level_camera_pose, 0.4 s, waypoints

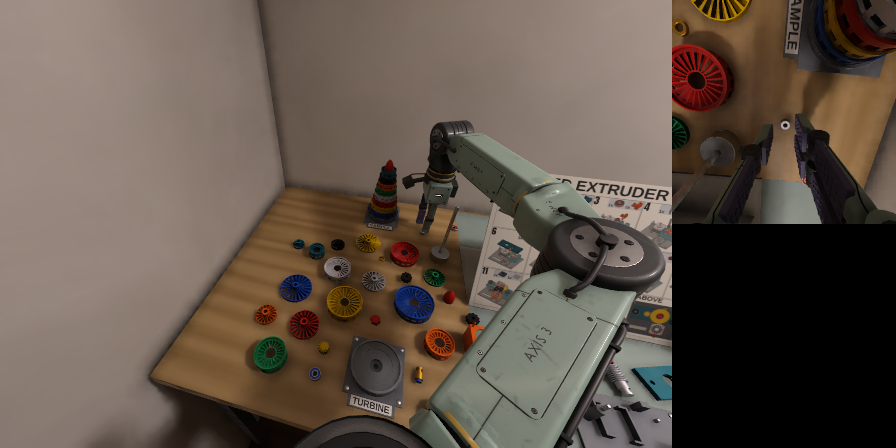R 252 477 559, 0 100 0, 16 0 99, 25. Base. Camera 523, 0 65 76, 100 0 0
R563619390500600500516500599025 B500500500

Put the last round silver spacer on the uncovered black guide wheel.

R563625390
